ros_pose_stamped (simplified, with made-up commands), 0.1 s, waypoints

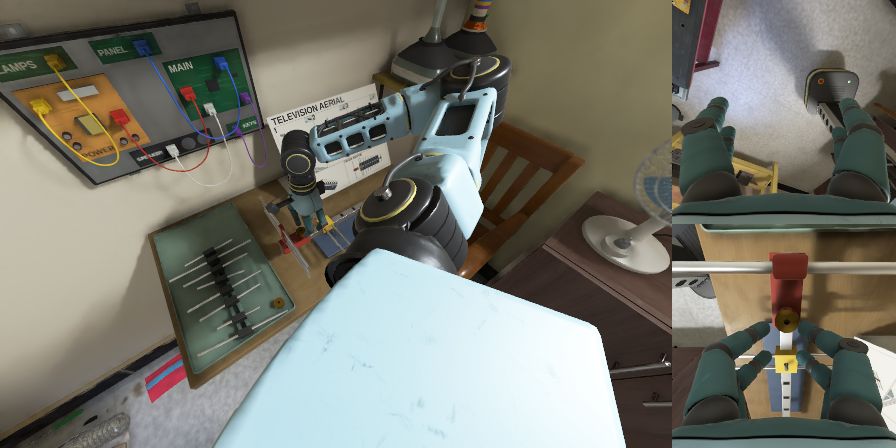R 305 -392 921, 0 1 -100, 86 -51 0, 28, tips 19 -22 131, 19 22 131, -19 22 131, -19 -22 131. L 304 440 1112, 0 0 -100, 0 -100 0, 112, tips 19 66 131, 19 -66 131, -19 -66 131, -19 66 131. Base. Head -66 52. Camera 82 -68 1416, 25 -56 -79, -91 -41 0
right_pose: {position: {x: 0.3054, y: -0.3917, z: 0.9208}, orientation: {x: -0.868, y: -0.497, z: -0.002, w: 0.003}}
right_gripper: {position: 0.0278}
right_thumb: {thumb_x: 0.0188, thumb_y: -0.0219, thumb_z: 0.1312}
right_index: {index_x: 0.0186, index_y: 0.0221, index_z: 0.1312}
right_middle: {middle_x: -0.0186, middle_y: 0.0219, middle_z: 0.1310}
right_ring: {ring_x: -0.0186, ring_y: -0.0225, ring_z: 0.1309}
left_pose: {position: {x: 0.3044, y: 0.4400, z: 1.1117}, orientation: {x: 1.000, y: 0.000, z: -0.001, w: 0.001}}
left_gripper: {position: 0.1117}
left_thumb: {thumb_x: 0.0186, thumb_y: 0.0660, thumb_z: 0.1311}
left_index: {index_x: 0.0186, index_y: -0.0661, index_z: 0.1310}
left_middle: {middle_x: -0.0186, middle_y: -0.0661, middle_z: 0.1310}
left_ring: {ring_x: -0.0186, ring_y: 0.0661, ring_z: 0.1311}
base: {forward: 0.0000, left: 0.0000, turn_left: 0.000}
head: {pan: -1.153, tilt: 0.907}

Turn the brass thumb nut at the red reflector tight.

right_pose: {position: {x: 0.3113, y: -0.3925, z: 0.9186}, orientation: {x: -0.800, y: -0.600, z: -0.001, w: 0.004}}
right_gripper: {position: 0.0314}
right_thumb: {thumb_x: 0.0188, thumb_y: -0.0239, thumb_z: 0.1312}
right_index: {index_x: 0.0186, index_y: 0.0241, index_z: 0.1312}
right_middle: {middle_x: -0.0186, middle_y: 0.0239, middle_z: 0.1310}
right_ring: {ring_x: -0.0186, ring_y: -0.0237, ring_z: 0.1309}
left_pose: {position: {x: 0.3040, y: 0.4395, z: 1.1120}, orientation: {x: 1.000, y: 0.000, z: 0.000, w: 0.001}}
base: {forward: -0.0001, left: 0.0000, turn_left: 0.000}
head: {pan: -1.145, tilt: 0.907}
